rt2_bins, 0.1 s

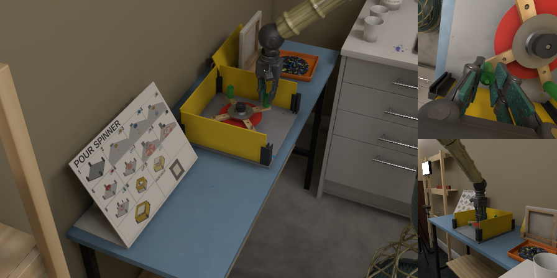R 728 -146 100, 0 0 -100, 100 -1 0, 20. Base. Camera 331 1327 1173, 30 -71 -64, -92 -38 -1

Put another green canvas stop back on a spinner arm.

0 128 128 127 128 128 128 255 128 128 128
